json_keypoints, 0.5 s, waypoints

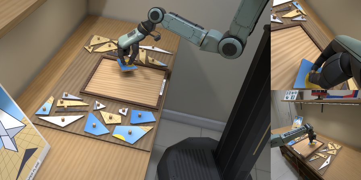R 517 -166 92, -1 0 -100, 100 7 -1, 0, tips 19 43 149, 22 69 150, 8 53 81, -14 50 72. Base. Camera 624 994 895, -11 -76 -64, -99 7 8
{"arm": {"points": [518.2, -165.4, 212.4, 506.6, -166.5, 92.5, 526.6, -165.1, 92.3], "thumb": [19.0, 42.5, 149.1], "index": [21.7, 69.3, 150.4], "middle": [8.2, 53.3, 80.6], "ring": [-13.7, 49.7, 71.6]}, "base": [0.0, 0.0, 0.000]}

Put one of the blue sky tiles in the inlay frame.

{"arm": {"points": [621.7, -83.0, 211.8, 611.5, -80.4, 91.9, 631.0, -85.9, 91.8], "thumb": [21.0, 48.5, 147.1], "index": [22.4, 63.7, 149.2], "middle": [8.2, 53.3, 80.5], "ring": [-13.7, 49.7, 71.5]}}
